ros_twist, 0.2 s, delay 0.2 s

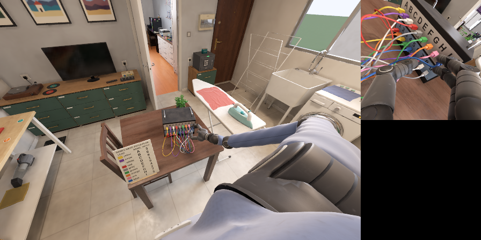R 706 -540 878, 89 18 -41, 37 -80 46, 39, tips 0 -18 177, 15 47 178, -15 40 176. Base. Camera 122 -55 1737, 61 -39 -69, -54 -84 0

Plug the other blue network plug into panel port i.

twist: {linear: {x: 0.002, y: -0.002, z: -0.008}, angular: {x: 0.00, y: 0.00, z: 0.00}}
gripper: {position: 0.048}
thumb: {thumb_x: 0.000, thumb_y: 0.000, thumb_z: 0.000}
index: {index_x: 0.000, index_y: 0.000, index_z: 0.000}
middle: {middle_x: 0.000, middle_y: 0.000, middle_z: 0.000}
cmd_vel: {linear: {x: 0.000, y: 0.000}, angular: {z: 0.00}}
